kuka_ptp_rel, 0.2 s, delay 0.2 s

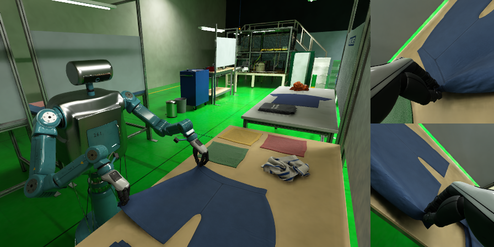R joints 41 30 -27 114 22 -94 36, 541 -216 866, 0 0 -100, 100 -2 0, 0, tips 16 37 125, 22 52 126, 6 50 125. L joints 56 18 -28 79 20 -80 22, 663 208 856, 0 0 -100, -100 1 0, 1, tips 16 -36 125, 22 -52 126, 5 -52 125. Torso joints 247. Base. Camera 1130 -619 1435, -53 78 -34, 83 55 -3

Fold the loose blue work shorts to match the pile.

R: PTP_REL {A1 0.05, A2 0.66, A3 0.58, A4 3.66, A5 1.12, A6 -3.55, A7 0.53}
L: PTP_REL {A1 -2.00, A2 1.25, A3 0.47, A4 5.16, A5 0.12, A6 -2.66, A7 1.18}
L: GRIP(0.0)
